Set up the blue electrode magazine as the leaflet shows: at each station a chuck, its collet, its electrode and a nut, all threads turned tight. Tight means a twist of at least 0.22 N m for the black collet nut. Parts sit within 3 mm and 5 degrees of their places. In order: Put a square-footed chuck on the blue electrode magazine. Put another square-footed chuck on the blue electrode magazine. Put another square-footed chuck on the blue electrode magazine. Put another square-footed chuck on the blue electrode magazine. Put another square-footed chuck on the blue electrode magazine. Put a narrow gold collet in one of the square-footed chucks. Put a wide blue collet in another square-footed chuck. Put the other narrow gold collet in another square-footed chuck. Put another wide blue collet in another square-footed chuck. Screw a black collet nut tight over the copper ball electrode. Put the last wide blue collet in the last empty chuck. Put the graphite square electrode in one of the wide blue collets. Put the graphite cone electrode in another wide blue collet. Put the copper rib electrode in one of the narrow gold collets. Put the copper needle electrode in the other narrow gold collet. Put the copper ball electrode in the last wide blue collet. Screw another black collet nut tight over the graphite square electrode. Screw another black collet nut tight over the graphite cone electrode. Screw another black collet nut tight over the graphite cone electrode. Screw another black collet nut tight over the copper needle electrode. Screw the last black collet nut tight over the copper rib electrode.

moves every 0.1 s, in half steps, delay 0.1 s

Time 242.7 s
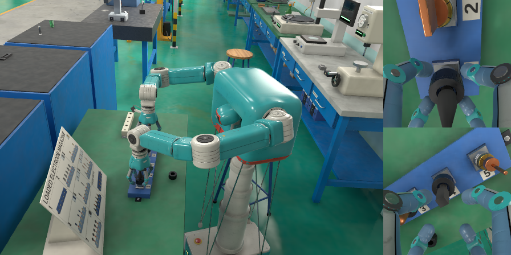C531 R466696567500600500597500525048t500469623i530500623m500530623r470500623e473655637 L464717508501600500570499571045t500529622i530500623m500471623r471500622e525649470

R575488561500404500500i501500500m500501500r499500500e501486559 L503496501500392500500
R570522578500394500500 L503496501500392500500
R559544589500392500500 L501498502500392500500
R553556593500390500500 L500496500501392502500
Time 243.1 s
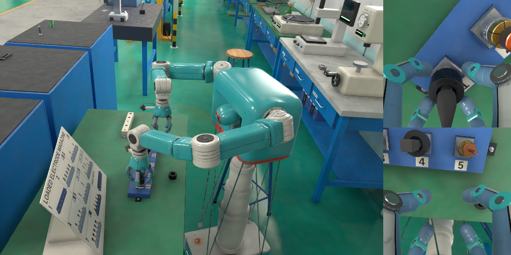C531 R481696581499600500557500582049t500469623i531500623m500531623r469500623e474651649 L465717508501600500497500600047t500530623i530500623m500470623r470500623e524649470

R550558592500394500500 L502496499501392502500
R545558573499414498500 L502496499502392499500
R534556549499438498500 L503498501502392499500
R518540525500466500500 L503498501502392499500
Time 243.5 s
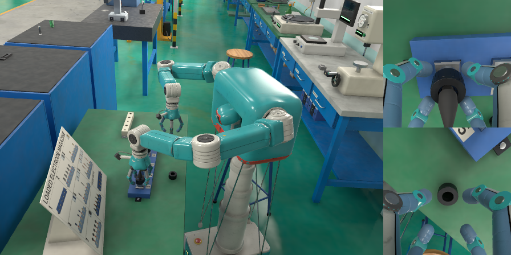C531 R491709598500600500490500600049t500469623i531500623m500531623r469500623e479657668 L465717508500600500426500567047t500530623i530500623m500470623r470500623e525649470

R507518508 L502498499500392500500
R503504501 L502496499500390500500
R500498500500500500500 L501496502500392500500
R500498500 L501496502502392499500
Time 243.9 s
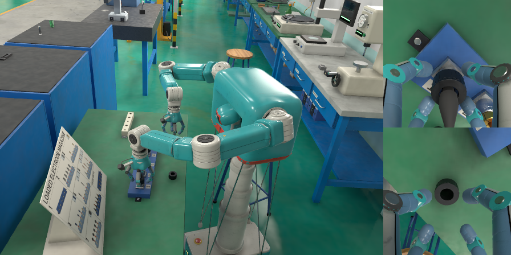C531 R492714600500600500481500598049t500469623i531500623m500531623r469500623e481659671 L465717508500600500400500492047t500530623i530500623m500470623r470500623e525649469

L503496501502400499500
L502496499500436500500
L503498501500476500500
L501498502
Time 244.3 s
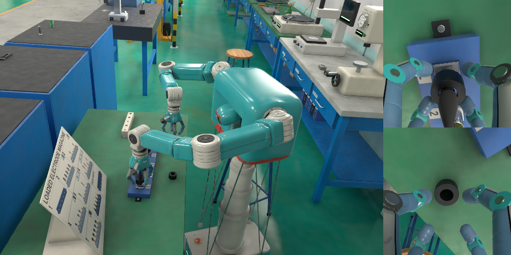C531 R492714600500600500481500598049t500469623i531500623m500531623r469500623e481659671 L465717508500600500421500439047t500530623i530500623m500470623r470500623e525649469

hold
R502500499 Lt500495500i497500500m500504500r504500500
R501522497 Lt500488500i489500500m500512500r512500500
R500544496 L503496501500502500500
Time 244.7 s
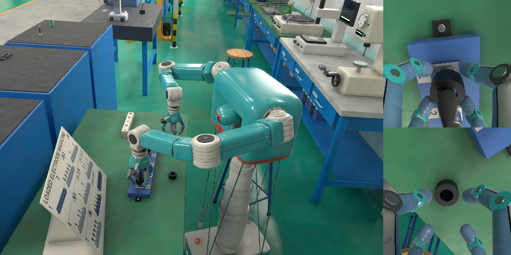C531 R492715600500600500481500598049t500469623i531500623m500531623r469500623e481660671 L465717508500600500421500438044t500528623i529500623m500471623r472500623e525649469

R501550497 Lt500494500i490500500m500505500r506500500
R502544499 Lt500500499i498500500m500500499r500500499
R503530501 Lt500487494i486500493m500517492r518500492
R501514502 L502500499500508500500t500478488i475500485m500529484r530500483
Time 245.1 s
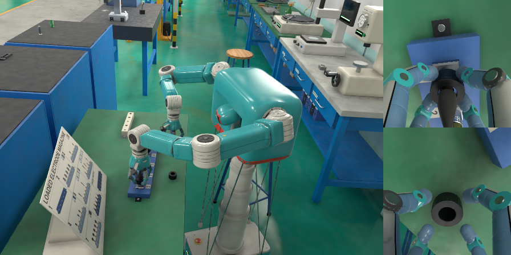C531 R492725599500600500481500598049t500469623i531500623m500531623r469500623e482666670 L465717508500600500421500439034t500523624i522500624m500476623r476500624e525649469

R503504501 L502500499498542501500t500480490i477500487m500526486r528500485
L502500499498580501500m500526486
L502500499498600501500
R500498500 L502500499500604500500t500480490i476500487m500527485r528500484
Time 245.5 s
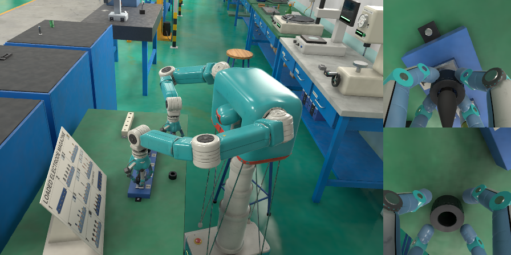C531 R492727599500600500481500598049t500469623i531500623m500531623r469500623e482667670 L464717508500600500403500475030t500521623i521500622m500478623r478500623e525649470

L502500499500604500500t500478488i473500484m500530482r531500481
L502500499498604501500t500475486i470500481m500533479r534500478
L502500499498604501500t500474485i469500480m500534478r535500477
L504500499498604501500
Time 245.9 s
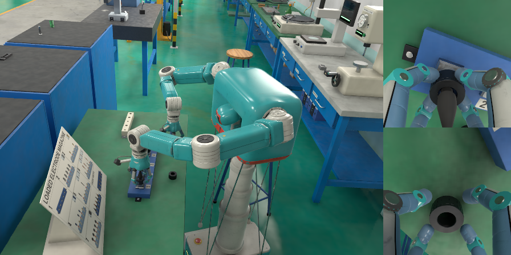C531 R492727599500600500481500598049t500469623i531500623m500531623r469500623e482667670 L464717508500600500413500550029t500521623i521500622m500479622r478500623e525649470

L504500499500604500500t500475485
L504500499500604500500
L504500499498604501500
L502500499498600501500
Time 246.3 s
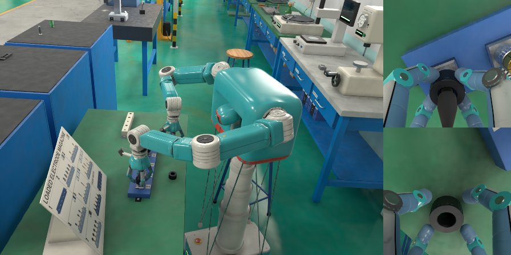C531 R492727599500600500481500598049t500469623i531500623m500531623r469500623e482667670 L464717508501600500473500596029t500521623i521500622m500479622r479500623e525649470

L502500499498576501500
L504500499500552500500
L503500497500540500500
L503500497500538500500
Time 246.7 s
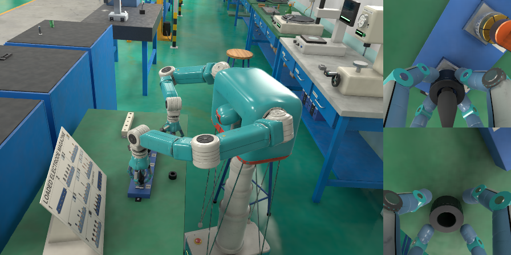C531 R492727599500600500481500598049t500469623i531500623m500531623r469500623e482667670 L464717508501600500524500597029t500521623i521500622m500479622r479500623e524649470

L503500497500538500500
L503500497500536500500
L503500497498528501500
L502498499500498500500
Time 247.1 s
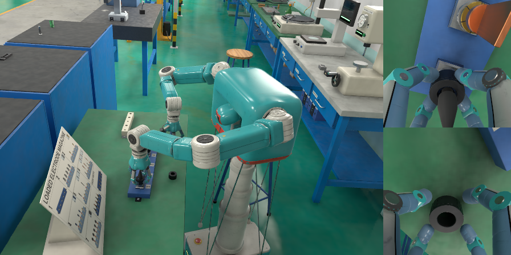C531 R492727599500600500481500598049t500469623i531500623m500531623r469500623e482667670 L464717508501600500548499588029t500521623i521500622m500479622r479500623e525650470

hold
hold
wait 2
Rt500502500i498500500m500498500r502500500 L502498499500498500500t500478488i472500483m499530483r530500482
R502498499500498500500t500510500i489500500m500490500r511500500 Lt500490496i487500494m500514494r514500494
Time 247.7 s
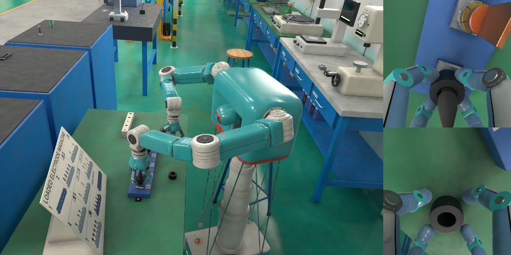C531 R492727599500600500481500598049t500469623i531500623m500531623r469500623e482667670 L464717508501600500545499589029t500521623i521500622m500479622r479500623e524650470

Rt500511500i488500500m500488500r512500500 Lt500501500i501500500m500499500r499500500
Rt500503500i495500499m500495499r505500499 L502496499t500502500i502500500m500498500r498500500
Rt500513494i480500491m500480491r520500491 L502488499t500503500i503500500m500497500r497500500
R501494502t500523487i468500479m500467479r533500479 L503476501t500503500i503500500m500497500r497500500
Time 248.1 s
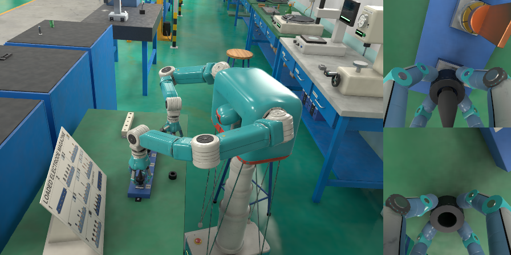C531 R492727599500600500480500598033t500477623i523500623m500524623r476500624e482667670 L464717508501600500544499590033t500523623i523500623m500477623r477500623e524650470

R503484501t500529481i461500470m500461470r540500470 L503460501t500508499i508500500m500492500r492500500
R500468500500496500500t500526483i464500474m500464474r537500473 L503444501m500493500
R489444493500470500500t500520488i471500482m500471482r530500481 L506420504500494500500t500505500
R476424488501440502500t500521488i470500481m500469481r531500480 L515406511500480500500
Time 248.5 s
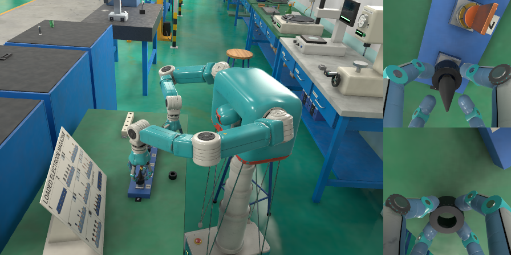C531 R492724599500600500479500598028t500479621i521500621m500521622r479500622e482665670 L465710508501600500544499590046t500530623i529500623m500471623r471500623e525646469

R468422482499418503500t500524485i466500476m500466476r535500475 L535428525500446500500
R462428480498406501500t500527483i463500472m500463472r538500471 L554464540502414499500
R461434481500402500500t500528481i462500470m500461470r539500469 L562496545502398499500
R460434479500402500500 L563516547500394500500
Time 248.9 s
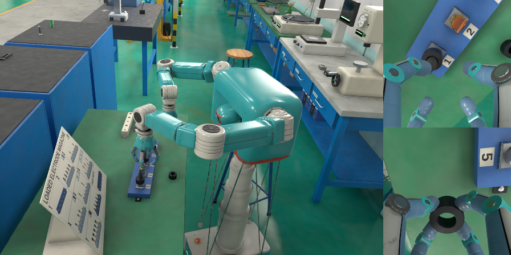C531 R485708596500600500430500571028t500479621i521500621m500521622r479500622e479654668 L471696513500600501508499600050t500531623i532500623m500468623r468500623e527637466

R462436478500402500500 L563530547502394499500
R462438480498402501500 L562536545502396499500
R462448480498402501500 L562540545501396497500
R462462480499402503500 L563540547501394497500
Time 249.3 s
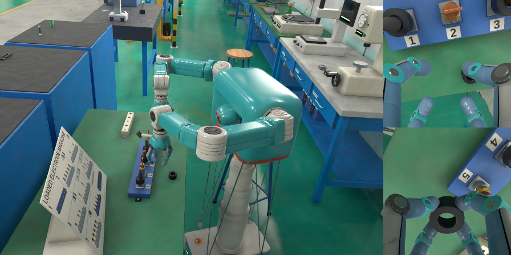C531 R476695591500600500400500507028t500479621i520500621m500521622r479500622e476646663 L484701523499600501436499577050t500531623i532500623m500468623r468500623e528638465

R462478480499402503500 L556544541500406500500
R460490479501400502500 L546550532500424500500
R465504481500410500500 L529540519502452499500
R473520485500426500500 L512524508500480500500
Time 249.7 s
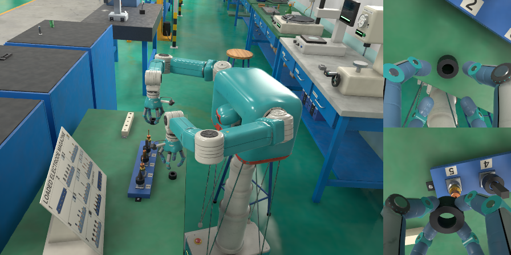C531 R467690587500600500421500438028t500479621i520500621m500521622r479500622e475645658 L496712531499600500402499519050t500531623i532500623m500468623r468500623e526643467

R484522491498454501500 L503508503500496500500
R495514498
R502506499501496502500
hold
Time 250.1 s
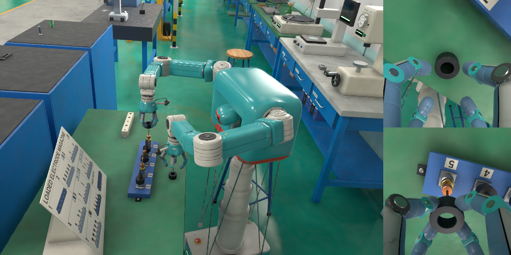C531 R463694585501600500448500414028t500479621i520500621m500521622r479500622e474647656 L497715533499600501401499511050t500531623i532500623m500468623r468500623e526646467

hold
hold
R501502502 L497522499
R501510502 L497546497
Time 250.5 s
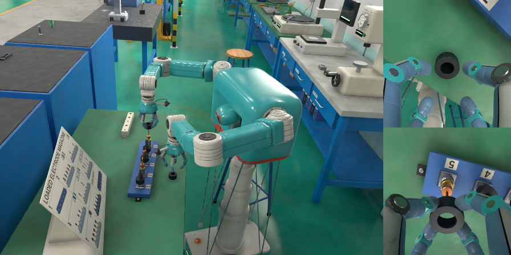C531 R463695584500600500449500414028t500479621i520500621m500521622r479500622e474647655 L497715532499600501401499511050t500531623i532500623m500468623r468500623e526646467

R502524499 L499552498e497524508
R502534499 L501540502e497516508
R503538501 L503526501e500518504
R503536501498500501500 L502514499
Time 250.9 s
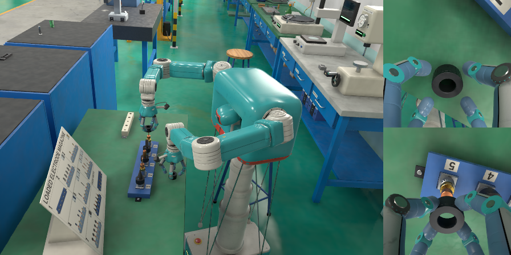C531 R463700584500600500449501414028t500479621i520500621m500521622r479500622e474650655 L497725532500600501401499511050t500531623i532500623m500468623r468500623e525650468

R502538499 L502504499
R503536501 L503500501
R503520501
hold
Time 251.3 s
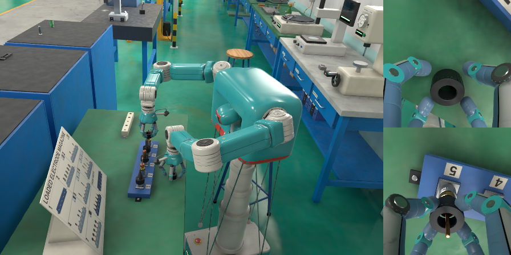C531 R463709585500600500449500414028t500479621i520500621m500521622r479500622e475655656 L497727532499600501401499511050t500531623i532500623m500468623r468500623e526652469

hold
hold
R502500499
R502504499
R503508501
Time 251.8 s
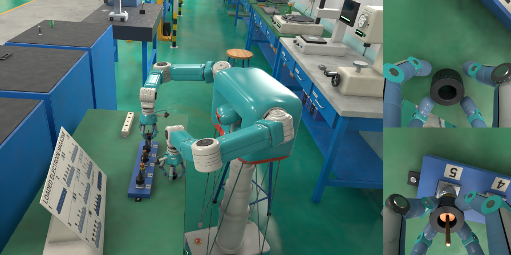C531 R463710584500600500449500414028t500479621i520500621m500521622r479500622e475655656 L497727532499600501401499511050t500531623i532500623m500468623r468500623e526652469

R503506501
R502506499
R502506499
R503508501
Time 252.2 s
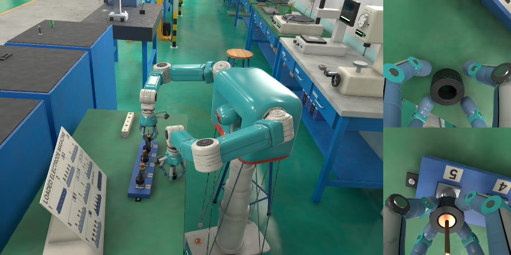C531 R463712584500600500449500414028t500479621i520500621m500521622r479500622e475656655 L497727532499600501401499511050t500531623i532500623m500468623r468500623e526652469

R503508501
R502506499
R500504500
hold
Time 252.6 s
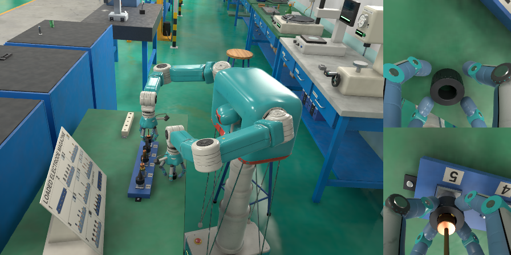C531 R463714584500600500449500414028t500480621i521500621m500521622r479500622e475658655 L497727532499600501401499511050t500531623i532500623m500468623r468500623e526652469

Ri462499471r539499469
R500502500
hold
R501502502500508500500 Lt500495500i497500500m500504500r504500500
R501500502499548498500 L500498500500498500500t500488500i489500500m500511500r512500500
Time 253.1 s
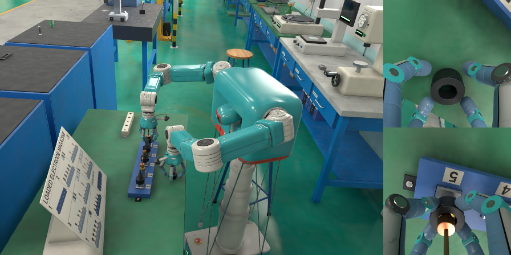C531 R463715584500600500448500414028t500480621i521500621m500521622r479500621e475658655 L497727532499600501401499511050t500531623i532500623m500468623r468500623e526652469

R501500502499590498500 Li489500500m500511500r512500500
R501500502502612499500i462499471r539499469 Lt500494500i490500500m500507500r506500500
R503500501502616499500i462499470r539499469 Lt500499500i495500500m500501500r501500500
R501502502499616498500i462499471r539499469 Lt500493497i493500497m500509496r510500496
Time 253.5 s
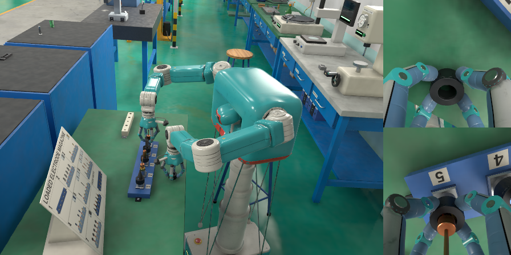C531 R463715584500600500407500464028t500480621i521500621m500521622r479500621e476659655 L497727532499600501401499510033t500522624i523500623m500476624r476500624e526652469

R501500502499616498500i462499471r539499469 L501496502t500482491i478500489m500524488r526500487
R501500502502616499500i462499471r539499469 L503486501t500480490i476500487m500527486r528500485
R503500501502616499500i462499471r539499469 L498470501500494500500t500484492i480500490m500523489r524500488
R503500501500616500500i462499471r539499469 L484444497500470500500t500485493i481500490m500521490r522500489
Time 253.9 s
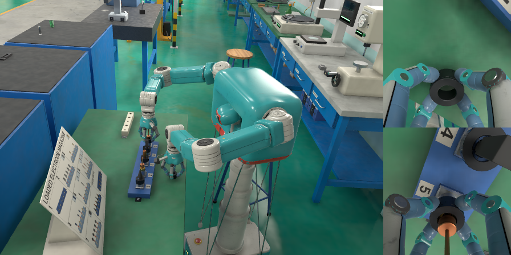C531 R463715584500600500412500547028t500480621i521500621m500521622r479500621e476661655 L497726532499600501400499510030t500520623i521500623m500478623r478500623e526652468

R503500501500616500500i462499471r539499469 L468422495500444500500t500486493i482500491m500520491r521500490
R503500501501616497500i462499471r539499469 L457418493500420500500t500485493i481500490m500522490r523500489
R503500501501616497500i462499471r539499469 L450424491500406500500t500483492i479500489m500523488r525500487
R503500501502616499500i462499471r539499469 L445428491500400500500t500482490i477500487m500525486r526500485
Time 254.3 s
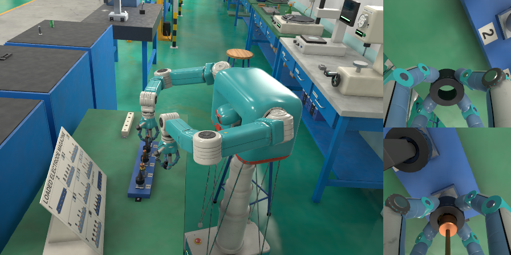C531 R463715584500600500478500598028t500480621i521500621m500521622r479500622e477664655 L489711531499600500407499463030t500520623i521500623m500478623r478500623e525645468

R503500501500616500500i462498471r539499469 L446428493502400499500t500482491m500525487r526500486
R503500501500614500500i462498471r539499469 L448428492502400499500t500483491i478500488
R503500501502614499500i462498471r539498469 L447434490500400500500
R503500501501616497500i462498471r539498469e507526495 L445456491500400500500
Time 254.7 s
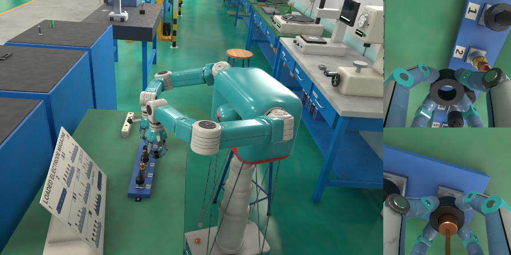C531 R463715584499600500559500581028t500480621i521500621m500521622r479500622e477667655 L477696529500600500457500410029t500520623i521500622m500478623r478500623e523637472

R503500501501616497500i462498471r539498469 L448484492500402500500
R503500501502616499500i462498471r539498469e504516494 L457508493500416500500
R503500501502616499500i462498471r539498469e500500500 L466520496500436500500
R503500501500614500500i462498471r539498469 L482520498500464500500
